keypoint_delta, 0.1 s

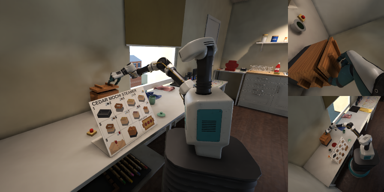R -279 295 1111, -54 82 20, -65 -26 -71, 36, tips 16 12 124, 16 80 125, 7 45 63, -10 43 56, -22 41 51. Base. Camera 1399, 0 34 94, 100 -1 0

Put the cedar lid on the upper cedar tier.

R501504503487495487507501509t502519497i501482498m500500500r500500500l501499501 B500500500
